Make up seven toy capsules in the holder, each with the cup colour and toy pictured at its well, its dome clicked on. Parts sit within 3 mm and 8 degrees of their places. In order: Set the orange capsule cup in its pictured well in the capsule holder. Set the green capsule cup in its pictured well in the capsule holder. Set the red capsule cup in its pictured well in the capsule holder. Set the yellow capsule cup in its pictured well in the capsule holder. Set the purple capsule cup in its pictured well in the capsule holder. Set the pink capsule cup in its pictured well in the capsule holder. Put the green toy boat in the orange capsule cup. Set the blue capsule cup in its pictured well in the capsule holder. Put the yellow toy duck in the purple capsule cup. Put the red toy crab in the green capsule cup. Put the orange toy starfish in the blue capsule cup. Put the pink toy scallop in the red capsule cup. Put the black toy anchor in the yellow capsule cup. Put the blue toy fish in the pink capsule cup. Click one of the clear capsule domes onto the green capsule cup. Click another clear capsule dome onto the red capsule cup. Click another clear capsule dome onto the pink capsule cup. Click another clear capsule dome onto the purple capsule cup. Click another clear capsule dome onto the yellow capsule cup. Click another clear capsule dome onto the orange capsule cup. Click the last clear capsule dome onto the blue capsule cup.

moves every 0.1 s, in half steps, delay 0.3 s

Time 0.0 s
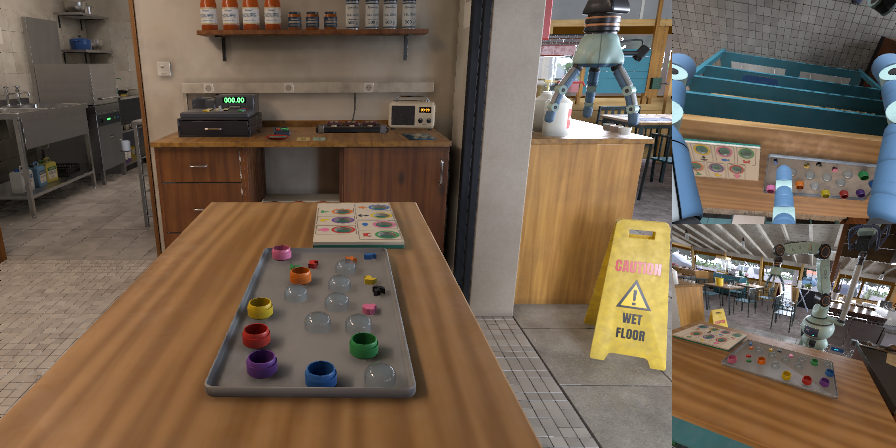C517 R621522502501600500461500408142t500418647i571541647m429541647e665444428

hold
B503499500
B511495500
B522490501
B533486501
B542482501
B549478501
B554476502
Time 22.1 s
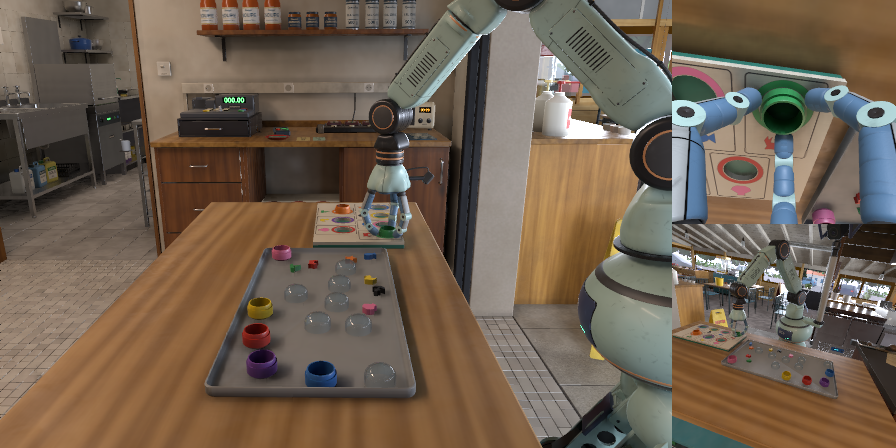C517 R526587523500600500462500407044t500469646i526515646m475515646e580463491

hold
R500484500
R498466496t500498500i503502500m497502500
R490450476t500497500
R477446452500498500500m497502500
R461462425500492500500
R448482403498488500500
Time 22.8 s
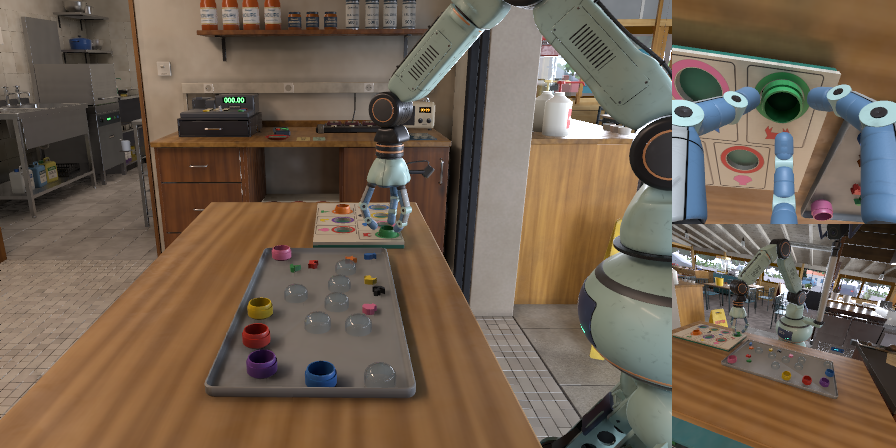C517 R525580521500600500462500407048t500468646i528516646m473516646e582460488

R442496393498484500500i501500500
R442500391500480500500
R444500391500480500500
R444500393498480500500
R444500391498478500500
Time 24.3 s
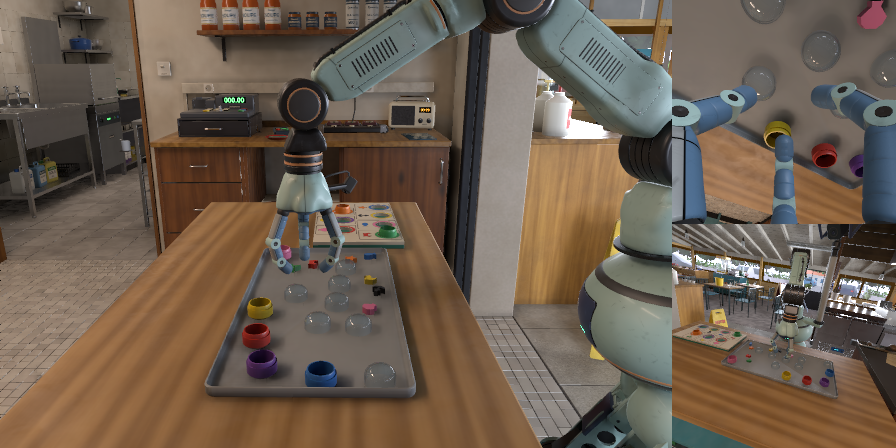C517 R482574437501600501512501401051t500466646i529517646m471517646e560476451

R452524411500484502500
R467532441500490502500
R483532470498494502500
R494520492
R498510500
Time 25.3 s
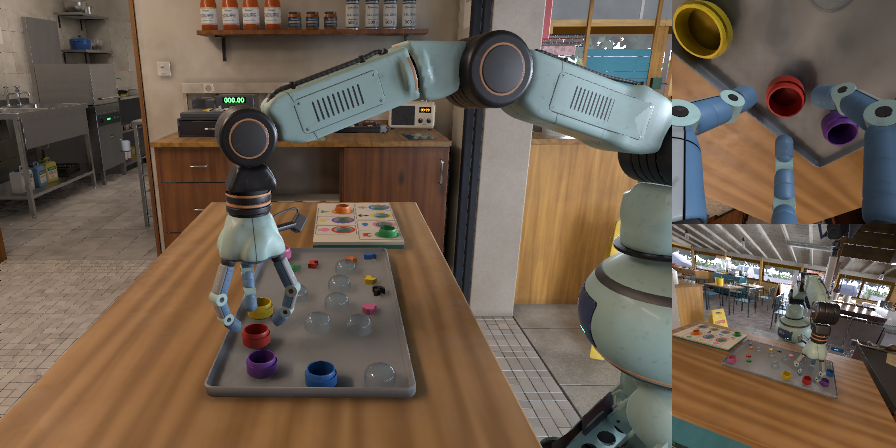C517 R468582411500600500529500404051t500466646i529517646m471517646e550500437

R500530498
R500534498t500503499i496498499m504497499
R500528500t500502500i498499500m502499500
R500516500t500502499i496498499m504498499
Rt500500501i500500501m500500501
Rt500502500i497498499m503498499
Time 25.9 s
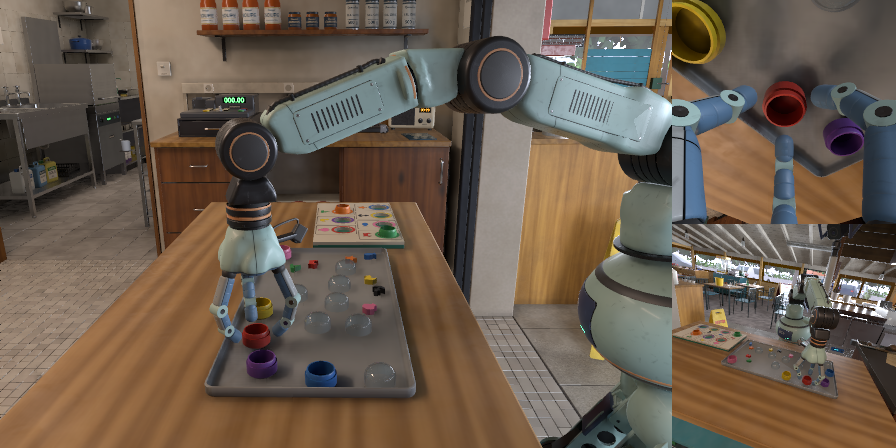C517 R468587411500600500529500404050t500467646i529516646m471517646e549502437

Rt500502501i497499501m502498501
Rt500504500i497498500m503498500
Rt500504501i497499501m503498501
Rt500504500i496498500m504498500
Rt500504500
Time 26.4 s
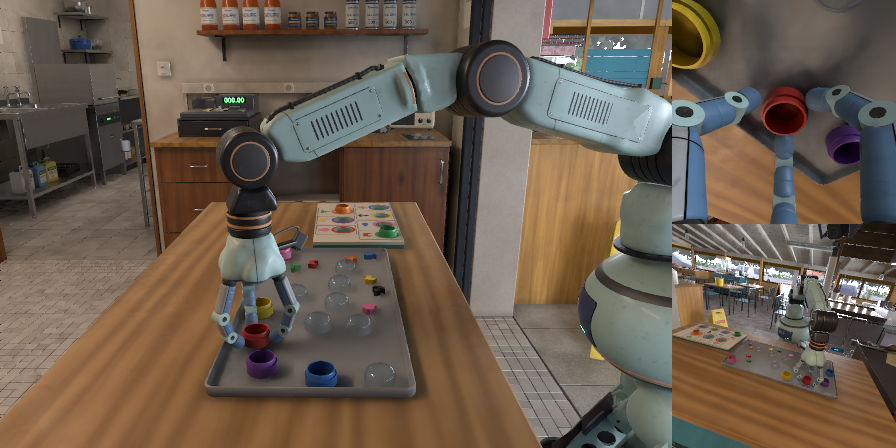C517 R468589411500600500529500404041t500471646i524514646m476514646e549503437

Rt500503498i496498498m504498498
Rt500506497i493495496m508496496
Rt500507497i491494496m510495496
hold
Rm508495497
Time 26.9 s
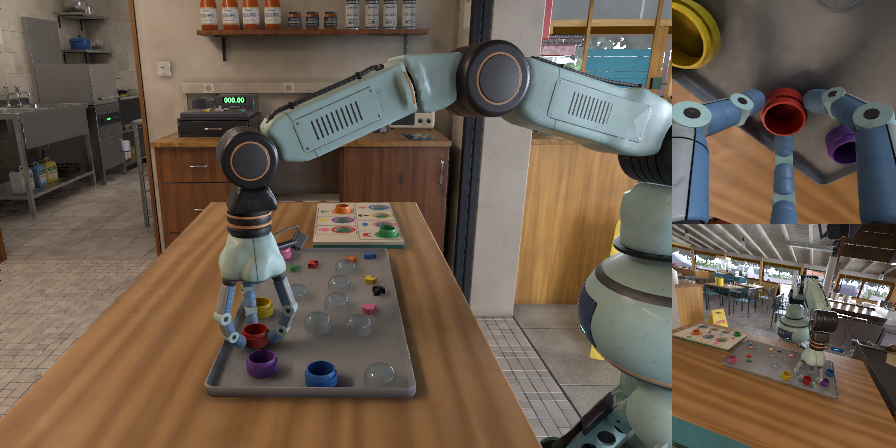C517 R468589411500600500529500404036t500473646i523513646m478513647e549503437

hold
hold
R500482500
R500462504
R504442522
R513436546
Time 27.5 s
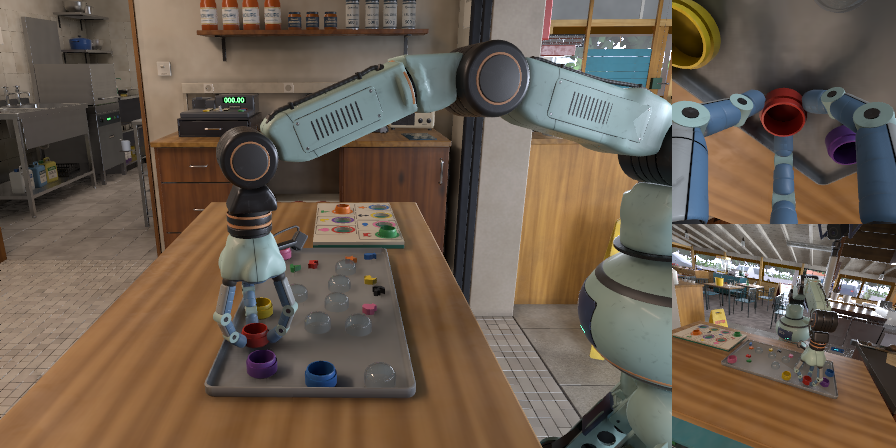C517 R468589411500600500529500404035t500474646i522513646m478512646e549503437

R522450578
R530476603
R532492615
R532496621
R532498619
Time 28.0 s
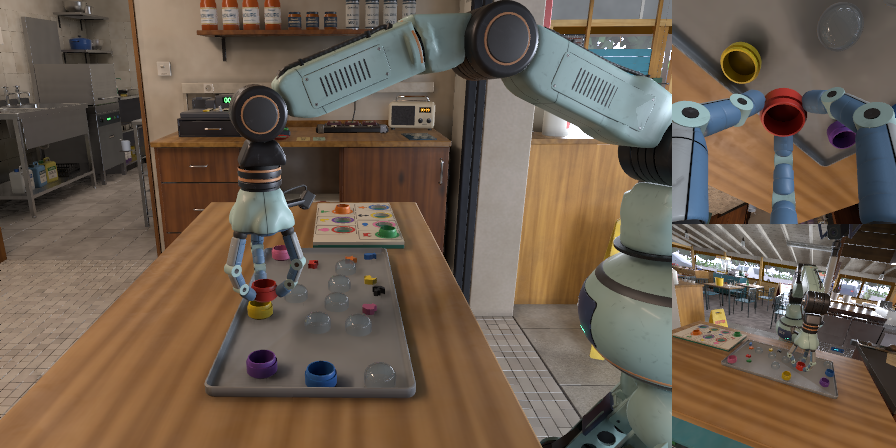C517 R472575427500600500529500404035t500474646i522513646m478512646e554487446

R534500619
R534500617
R532500619
R532500619
R532500619
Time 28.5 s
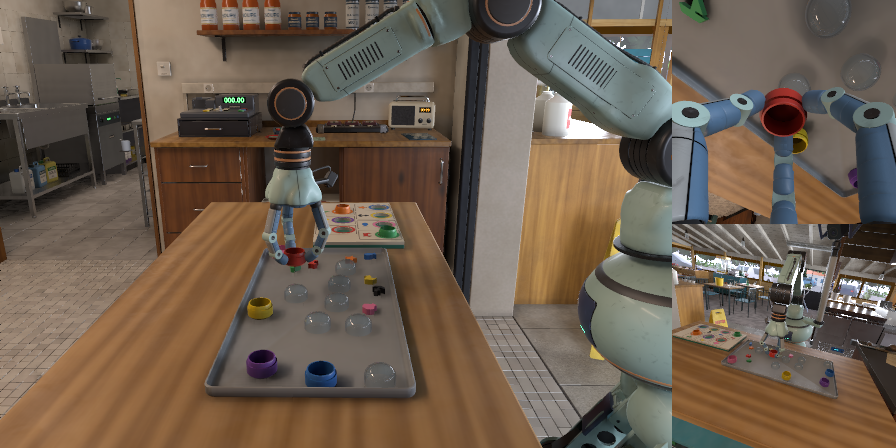C517 R481575459500600499529499404035t500474646i522513646m478512646e561475462

R532500617
R532500617502500500500
R532500619
R532500617
R532500615
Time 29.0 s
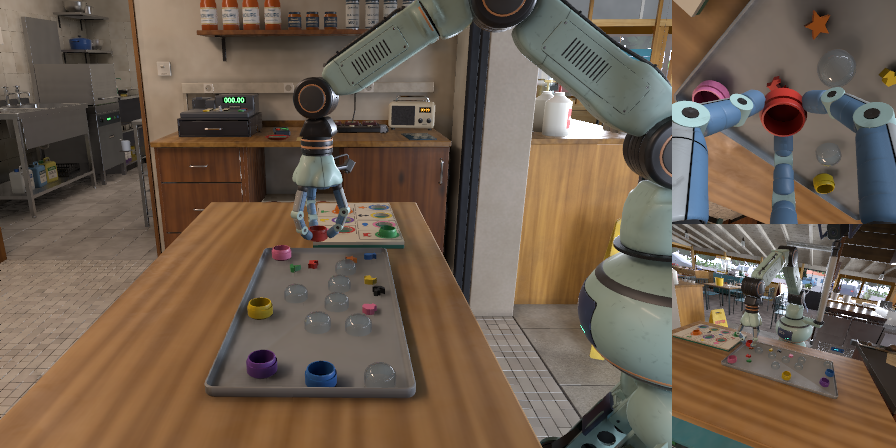C517 R489575488500600499529499404035t500474646i522513646m478512646e565472473

R532502615
R530512613
R528522603
R519528568
R509530534
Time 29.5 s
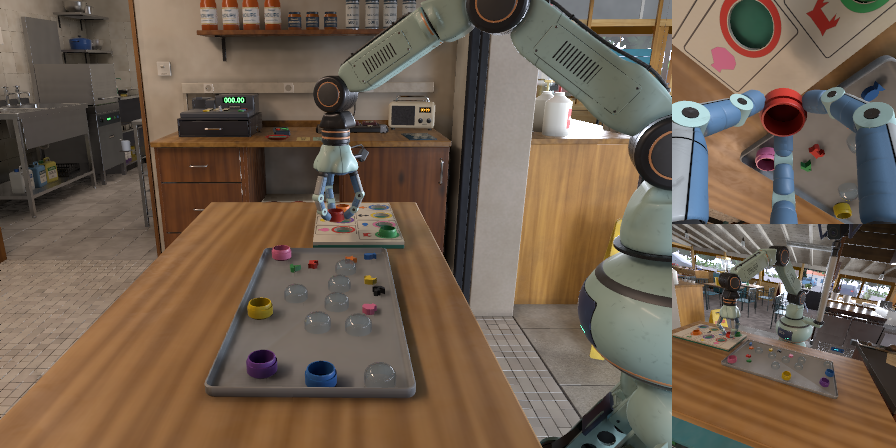C517 R499576523500600499529499404035t500474646i522513646m478512646e569474490

R502522510
R500512502
hold
Rt500506498i493495497m509496497
hold
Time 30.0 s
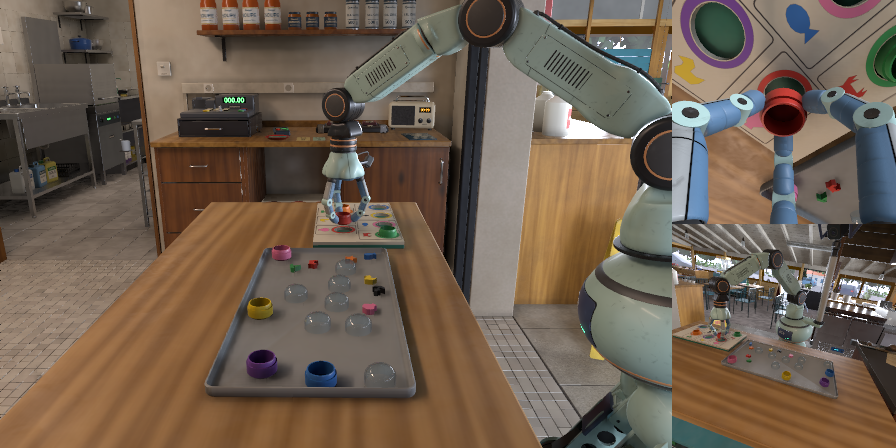C517 R501582533500600499529499404035t500474646i522513646m478512646e568478496

hold
R502508500
R502516500
R500520500
R500520500t500505499i494496498m507497498
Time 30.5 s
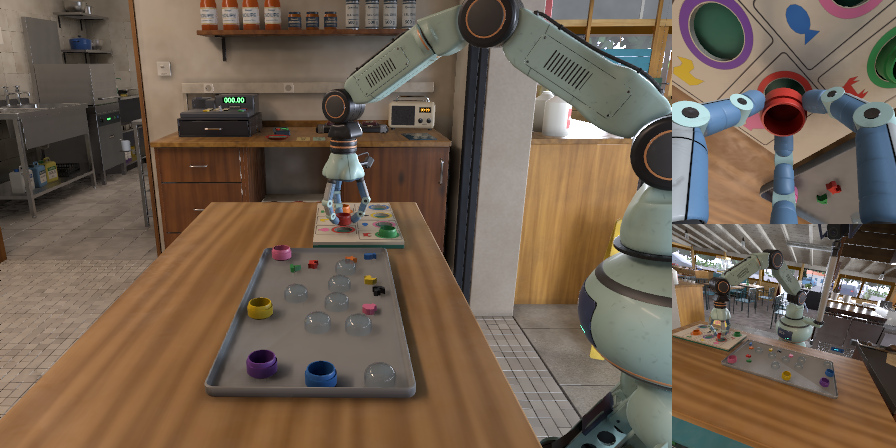C517 R501582533500600500529500404035t500474646i522512646m478512646e568478496

R500512500t500502499i498499499m502499499
R500506500t500499500i501501500m499501500
Rt500497500i503502500m497502500
Rt500496500
Ri502501500m498501500
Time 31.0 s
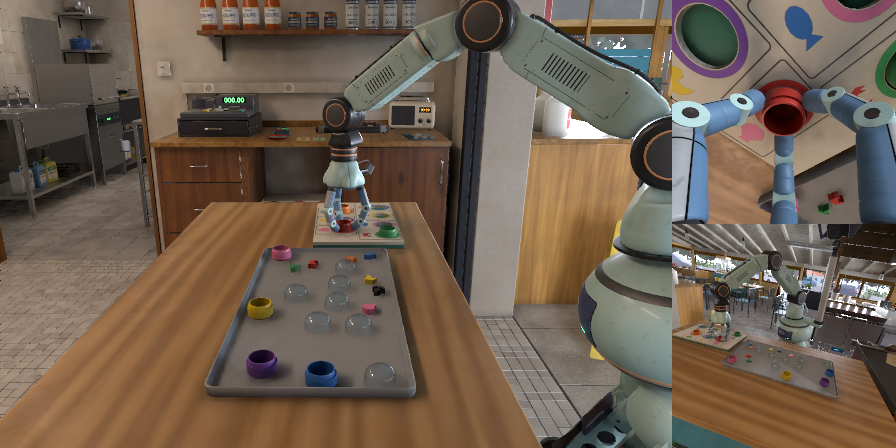C517 R501587533500600500529500404037t500473646i523513646m477513646e567480496

Rt500499500i502501500m497501500
Rt500499500m498501500
Rm498501500
hold
Ri501501500
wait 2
R500484500
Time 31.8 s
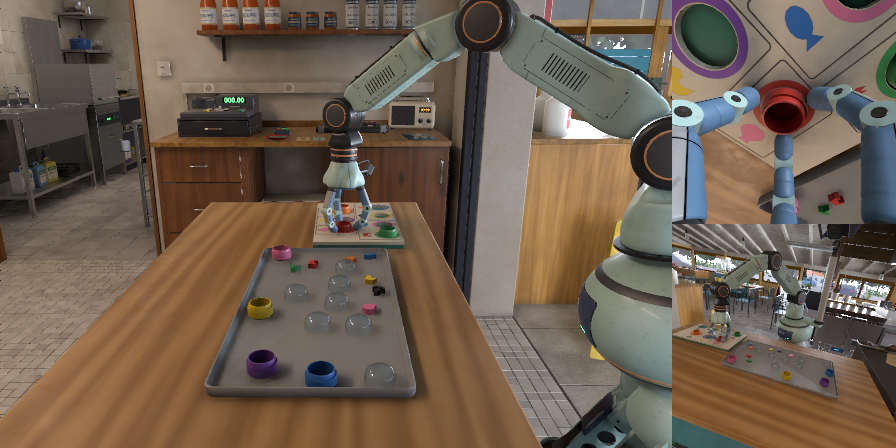C517 R501587533500600500529500404046t500469646i527516646m473515646e567480496

R498468496t500497500i502501500m498502500
R494452480
R485446458
R475460426500498500500
R466478403500496500500
R462492391500494500500
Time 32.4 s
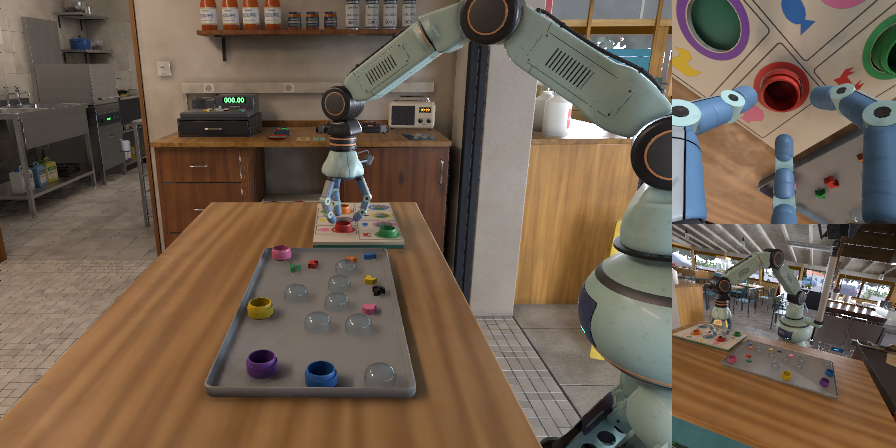C517 R500577529500600500529500404051t500466646i529517646m471517646e569475493

R462498391500492500500
R462500391498492500500
R462500391498494500500
R460502391498494500500
R460502391500492500500
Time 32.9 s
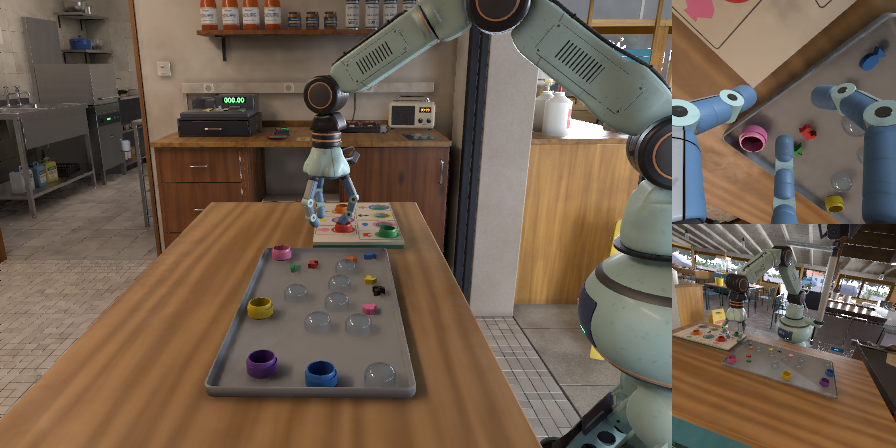C517 R490574500500600500534500406051t500466646i529517646m471517646e566473480

R462500391500492500500
R462498391498494500500
R462500389498494500500
R460502391500492500500
R462502391500492500500
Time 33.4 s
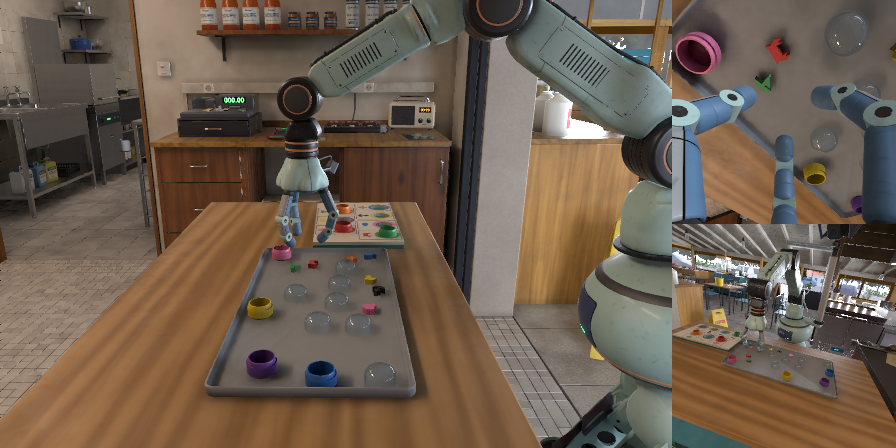C517 R480574471500600500540500408051t500466646i529517646m471517646e560477466

R462504393498494500500
R464514399498494502500
R468526409498494502500
R479532440
R489530472500498500500
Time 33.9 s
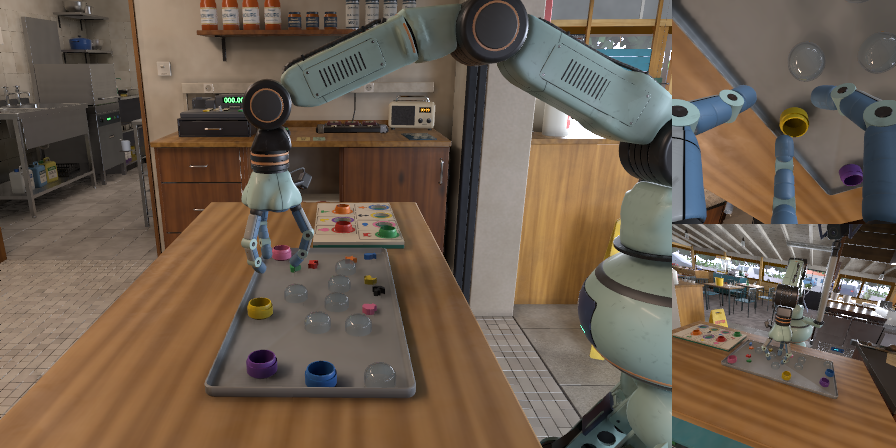C517 R470576441500600500546500411051t500466646i529517646m471517646e552488452

R496520494
R500510500
R500504500
hold
R500500500
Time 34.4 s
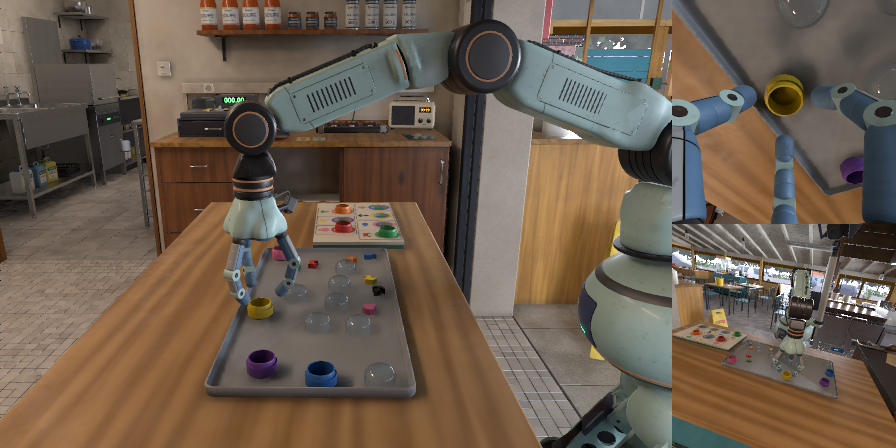C517 R467582433500600500547500412051t500466646i529517646m471517646e549496448

hold
R500502500
R500514500
R502526500
R500530500t500503500i496498499m504497499
R500528500i498499500m502499500
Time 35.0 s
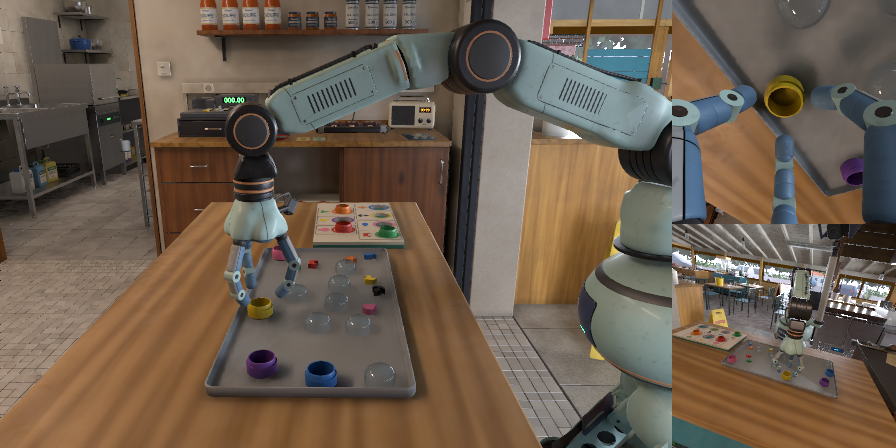C517 R467583433500600500547500412051t500466646i529517646m471517646e549496448

R500518500i496498499m504497499
Rt500499501i501500501m499500501
Rt500503499i497498499m504498499
Rt500504500i497498501m503498501
Rt500505500m504498500
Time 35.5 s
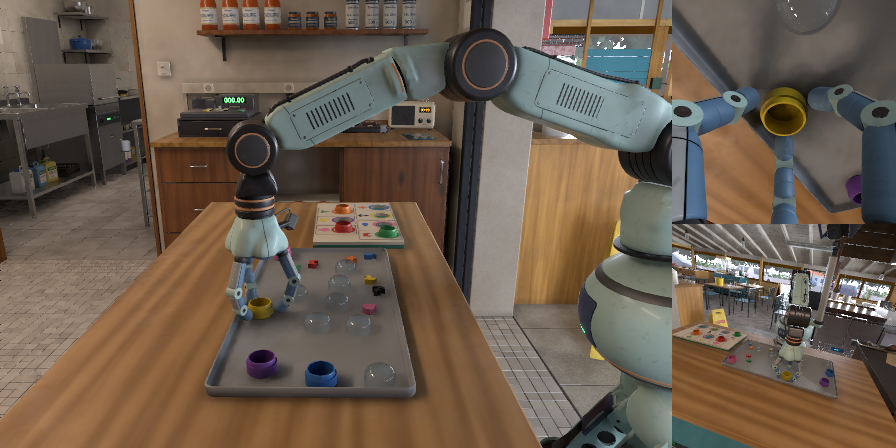C517 R467589433500600500547500412045t500469646i526515646m474515646e548498448

Rt500503501i497499501m503498501
Rt500504500i496498500m503498500
Rt500502499i497498499m503499499
Rt500505498i494496497m507496497
Rt500507497i490494495m510494495
Ri491495496m509495496
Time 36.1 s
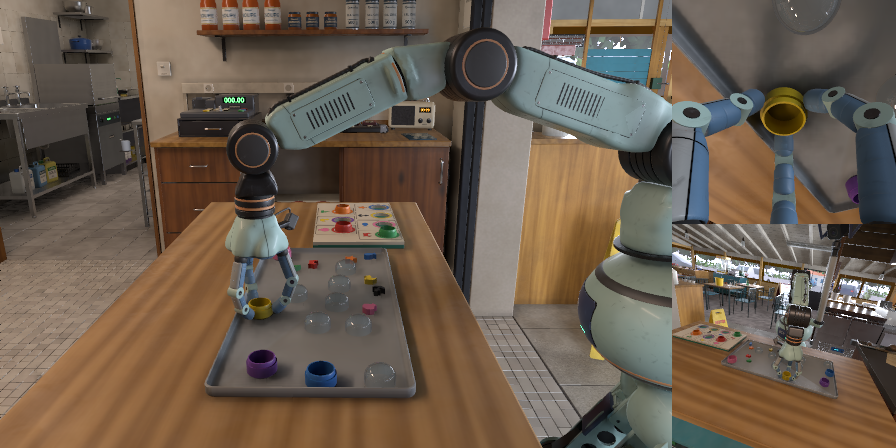C517 R467589433500600500547500412036t500474647i523513647m478513647e548498448

hold
hold
R500482500
R502462504
R510442522
R521434544
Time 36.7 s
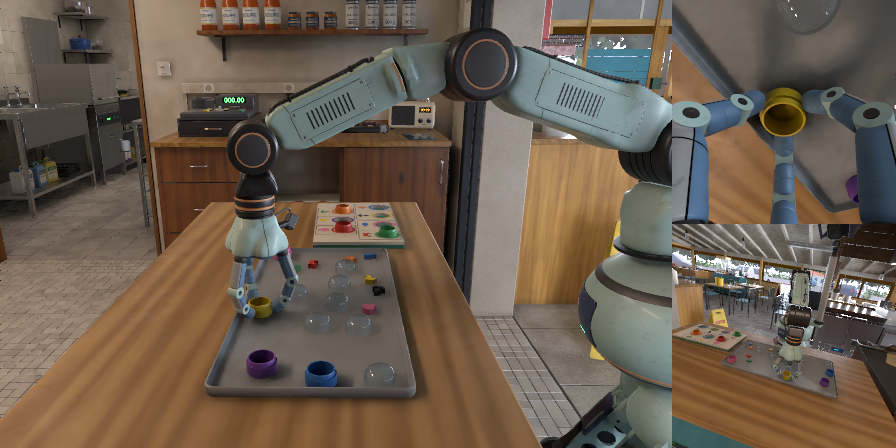C517 R467589433500600500547500412034t500474646i522512646m479512646e548498448

R535450575
R546476601
R550492613
R552496615
R552500613
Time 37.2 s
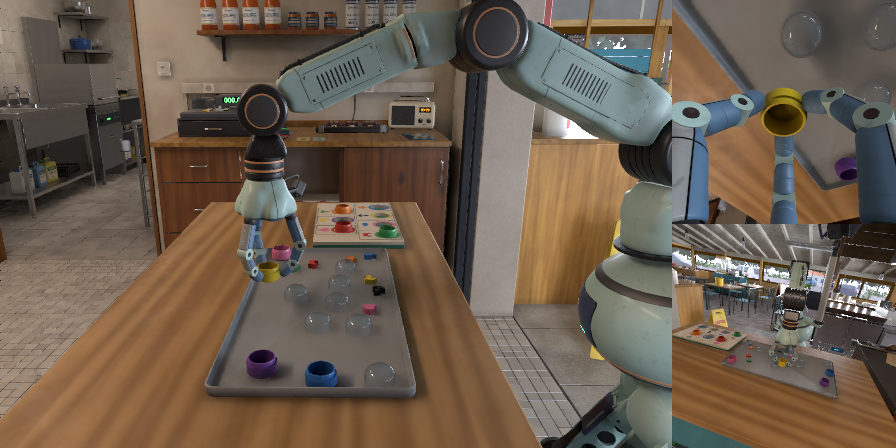C517 R473575445500600500547500412034t500474646i522512646m479512646e556482456

R552500611
R552500613
R552500615
R552500613
R552500613
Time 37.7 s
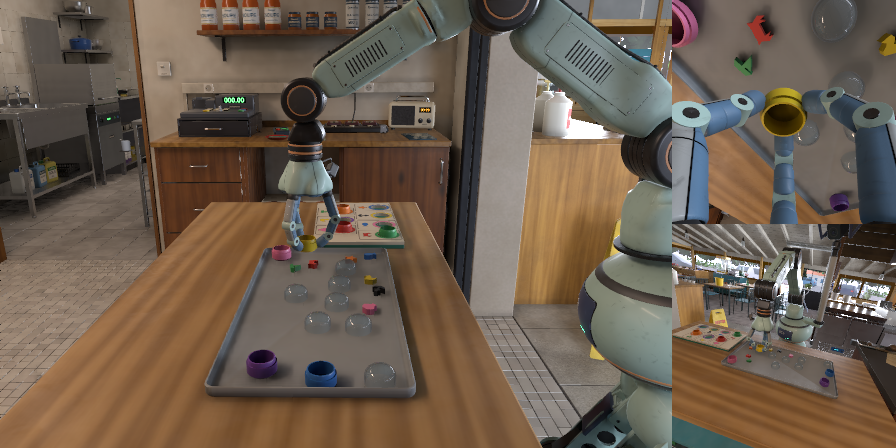C517 R486575476500600500548500412034t500474646i522512646m479512646e565471471

R552500611
R552500613
R550500611
R552500615
R552500615
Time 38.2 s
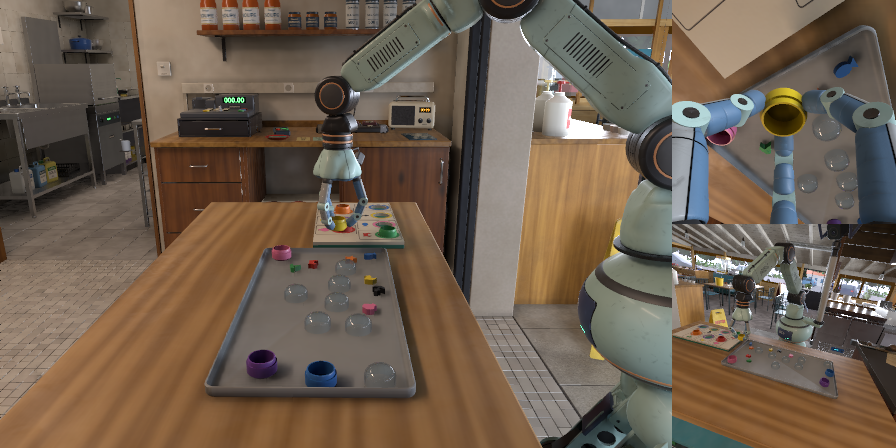C517 R501575507500600499548499412034t500474646i522512646m479512646e572467484

R550500613502500500500
R552500613
R552502609
R550510609
R544520597
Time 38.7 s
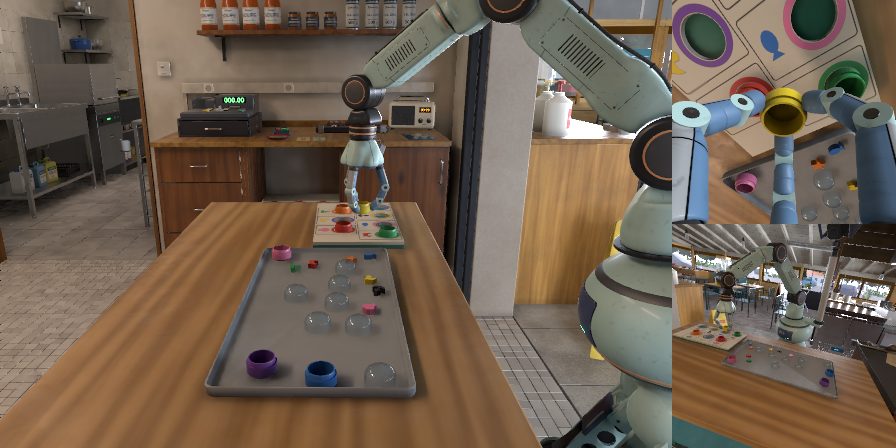C517 R514575538500600499548499412034t500474646i522512646m479512646e578469497

R531530565
R515532534
R504522512
R500510502
hold
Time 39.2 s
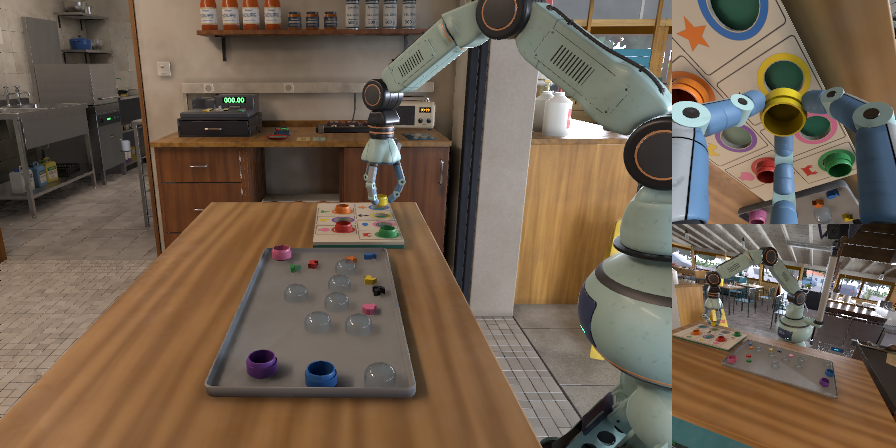C517 R525580562500600499548499412034t500474646i522512646m479512646e580476509

Rm508495497
hold
hold
R502510498
R502520498
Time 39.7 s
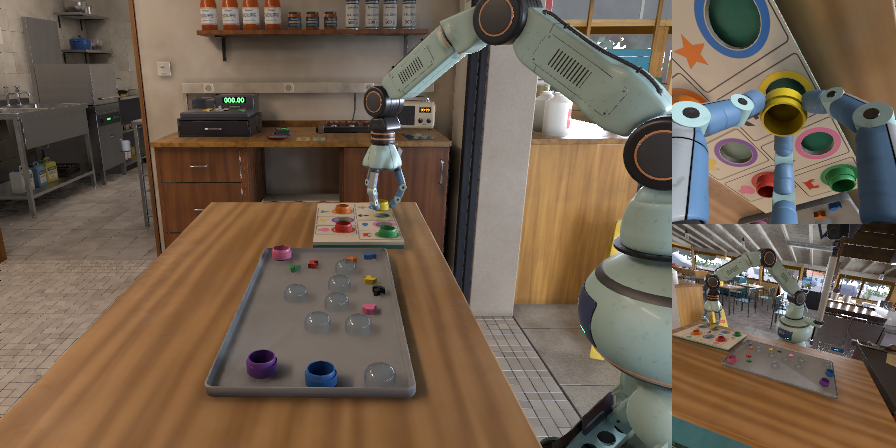C517 R526582563500600500548500412034t500474646i522512646m479512646e580476509

R500524500
R500520500t500505498i494497498m506496498
R500512500t500502499i498499499m502499499
R500506500t500499500i501500500m499501500
Rt500497500i503501500m497502500
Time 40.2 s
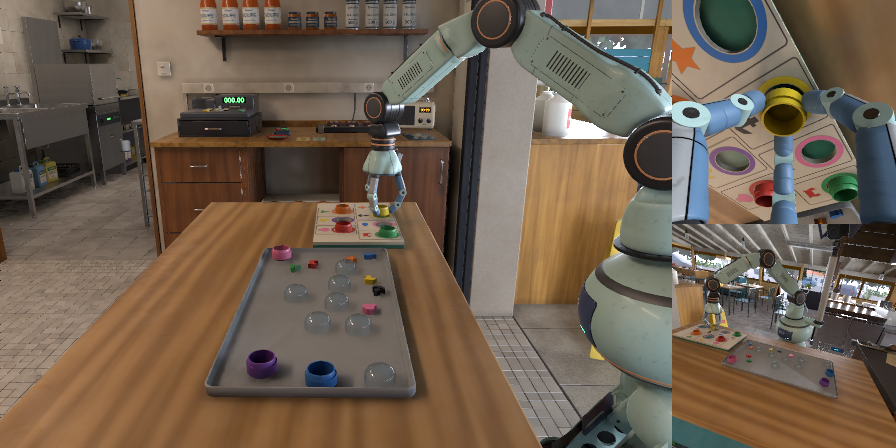C517 R526586562500600500548500412034t500474646i522513646m478512646e579478510

Rt500496500i503502500m497502500
hold
Rt500499500i502501500
Ri502501500
Rm499500500
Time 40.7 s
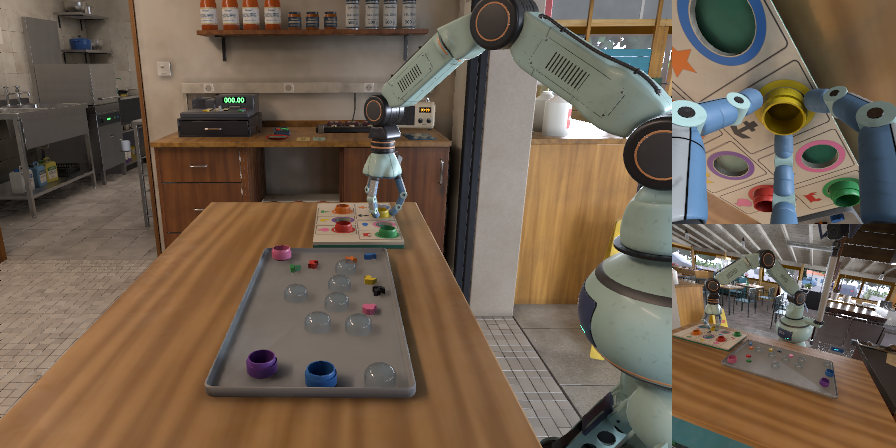C517 R526587562500600500548500412042t500470646i525514646m475514646e579478510

hold
Rm499500500
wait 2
R500484500
R498466496t500497500i502501500m497502500
R492450478i503502500
R485444452t500497501i503502501m497502501
R474458420i502501501
R468482397
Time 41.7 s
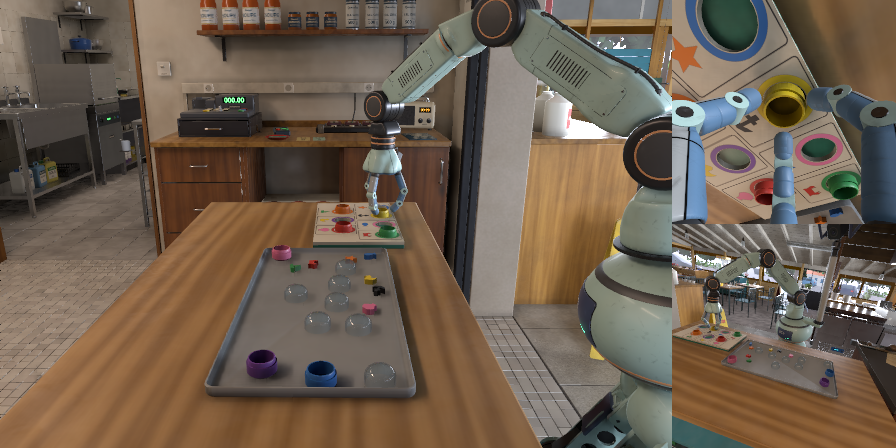C517 R526582562500600500548500412045t500469646i527515646m473515646e580475508

R464496385t500499500m499501500
R464498385498502500500
R464498387
R464500385
R464500385
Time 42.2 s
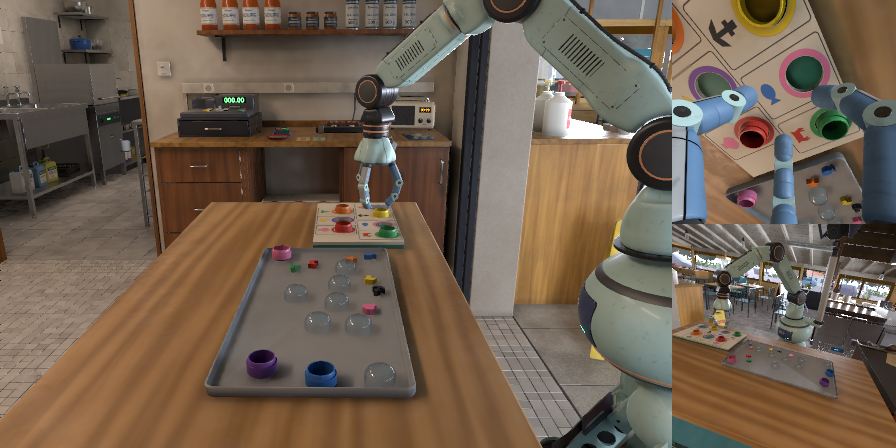C517 R519575540500600500548500412051t500467647i529517647m471516647e579467496

R464500387
R464500385498502500500
R464500387
R464500385
R464502383
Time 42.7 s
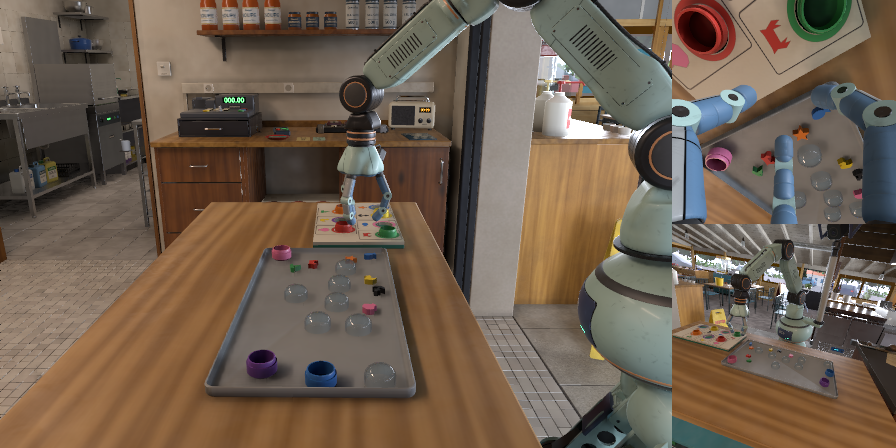C517 R508575505500600500547500412052t500466647i529517647m470517647e576462480

R464500385500502500500
R464500385
R464500385
R464500385
R464500385498502500500
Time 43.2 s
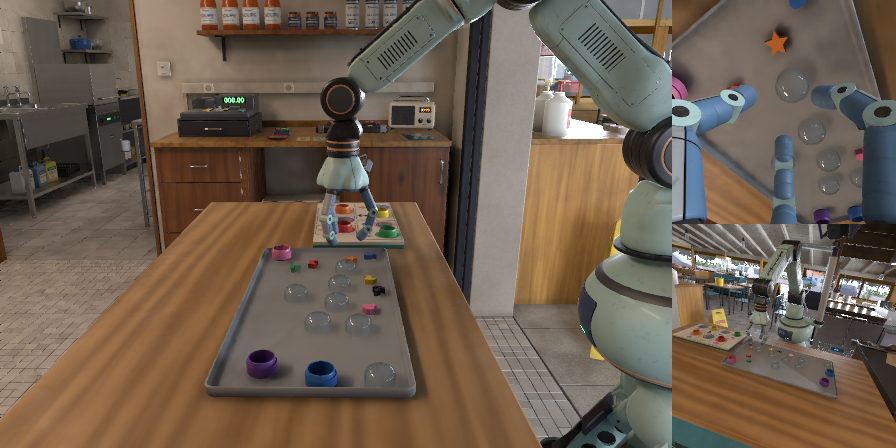C517 R498574474500600501545501411052t500466647i529517647m470517647e570464466

R464502385
R462500385
R464500385
R464500385
R464500385498502500500
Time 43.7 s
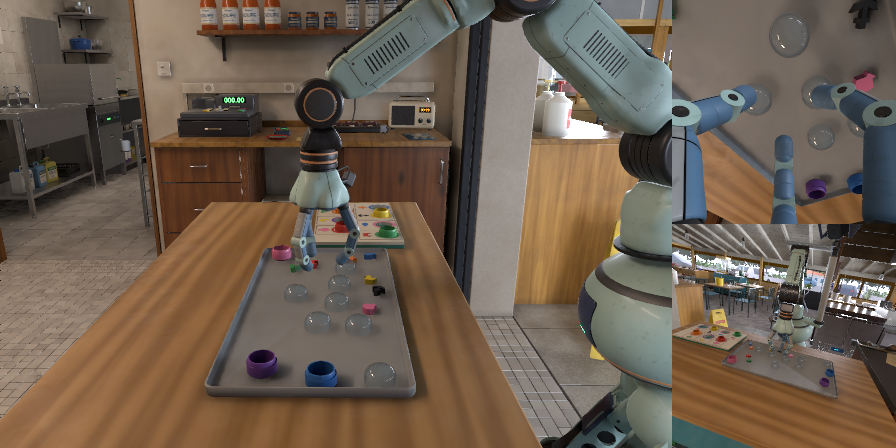C517 R490575445501600501544501410052t500466647i529517647m470517647e565469455

R464500387
R464504387
R466514393
R468524403
R479532436
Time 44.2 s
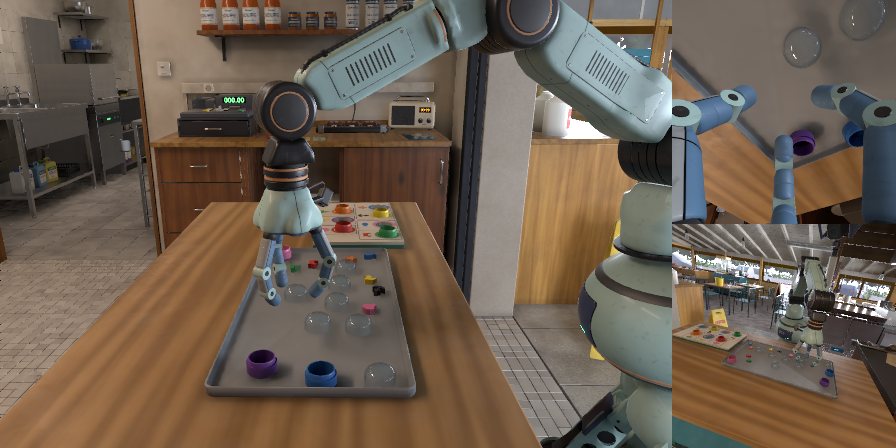C517 R479574411501600501543500410052t500466647i529517647m470517647e556487436

R489532468
R496520492
R498510498
hold
R500502500
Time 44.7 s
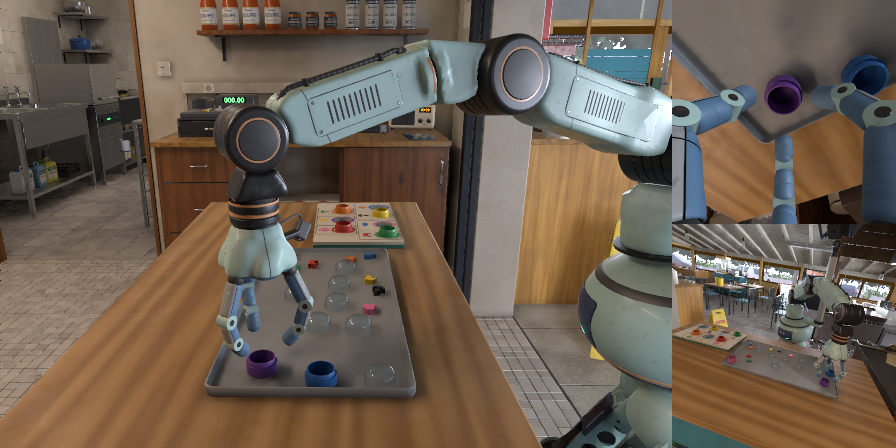C517 R473581393501600501543500410052t500466647i529517647m470517647e551503427

hold
hold
R498514502
R498530502t500501500i499499500m501499500
R500534500t500505499i495497499m506497499
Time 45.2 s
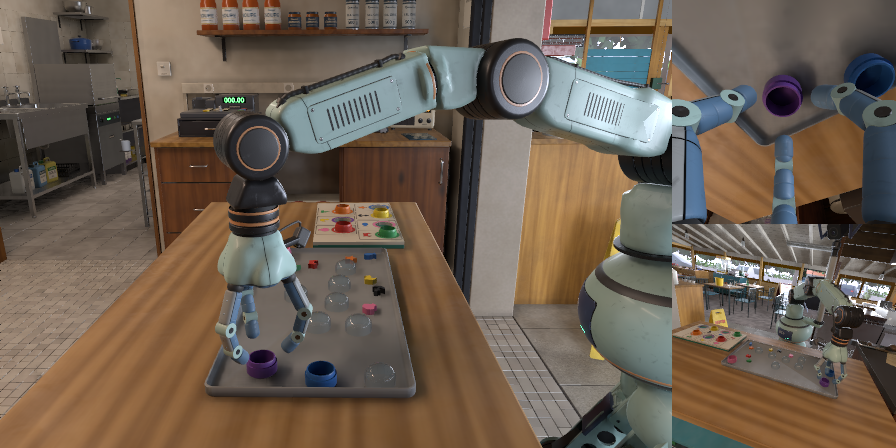C517 R473582393500600500543500410052t500466647i529517647m470517647e551503427

R500528500t500501500i499500500m501500500
R500516500t500504499i495497499m505497499
Rt500500501i501500500m499500500
hold
Rt500504500i497498500m503498500
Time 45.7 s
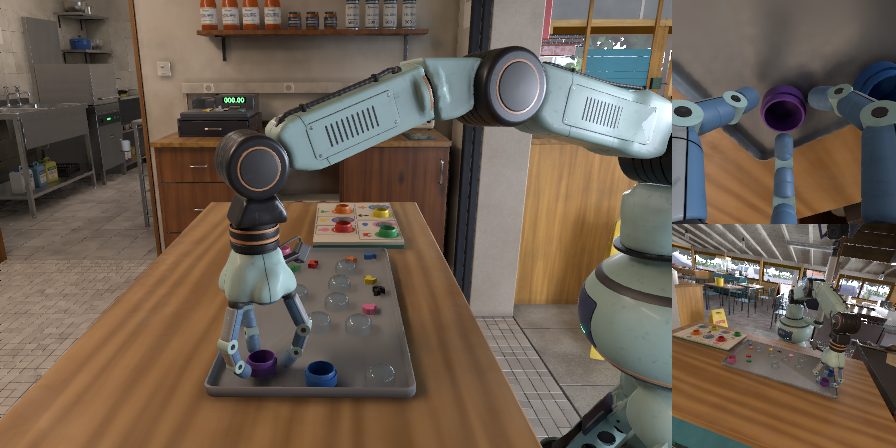C517 R473589393500600500543500410046t500469646i527515646m473516646e551506427

Rt500506500
hold
Rt500504500i496498500m504498500
Rt500502499i498499500m502499500
Rt500505498i494497498m506497498
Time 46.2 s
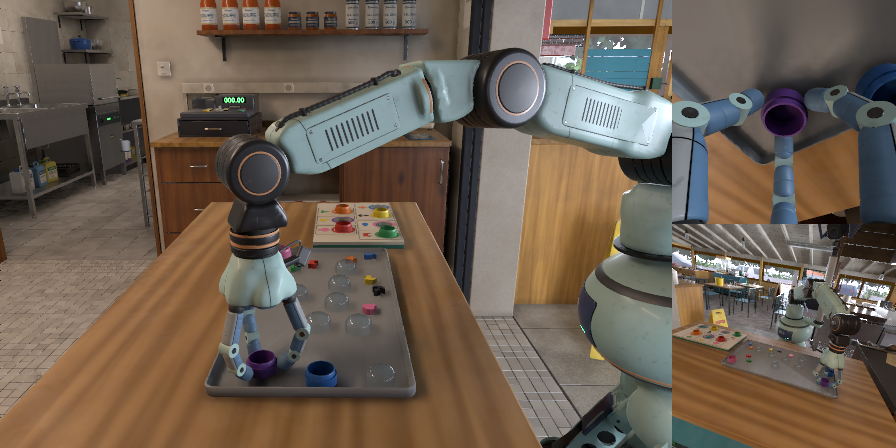C517 R473589393500600500543500410038t500473647i524513646m476514646e551506427

Rt500508497i490495496m510495496
hold
Ri491495496
hold
hold
R500482500
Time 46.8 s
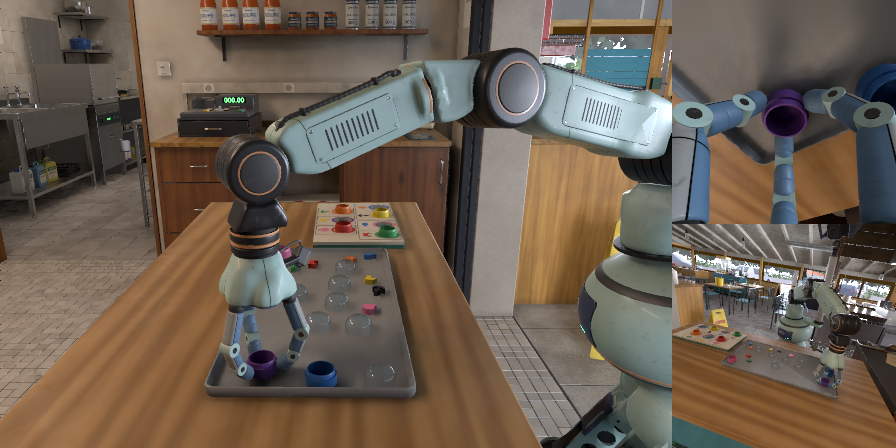C517 R473589393500600500543500410035t500476646i523513646m477513646e551506427

R500464504
R504444520
R509436542
R513448574
R520472602
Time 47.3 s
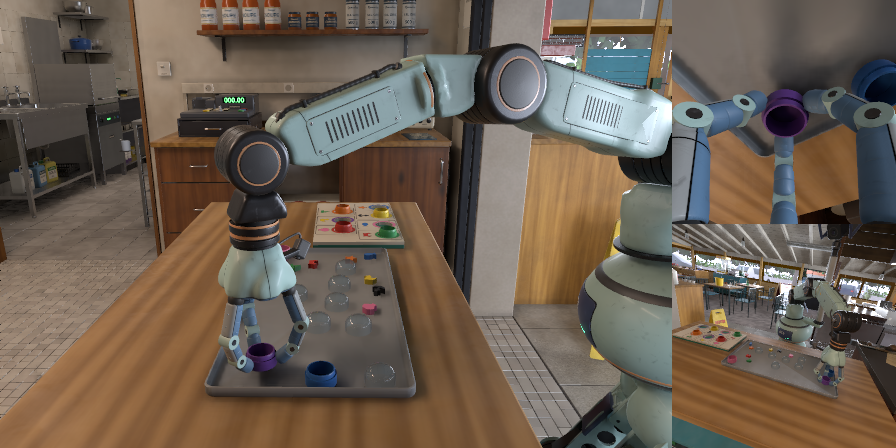C517 R473584394500600500543500410035t500475646i522513646m477513646e552501428

R522490618
R522496620
R522500618
R522500620
R520500620
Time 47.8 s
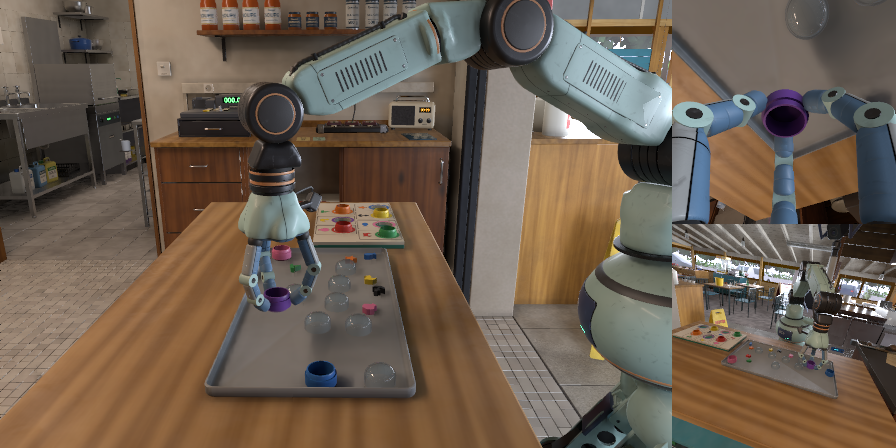C517 R478575418500600500543500410035t500475646i522513646m477513646e557482443

R520500618
R522500616
R522500618
R522500620
R522500620
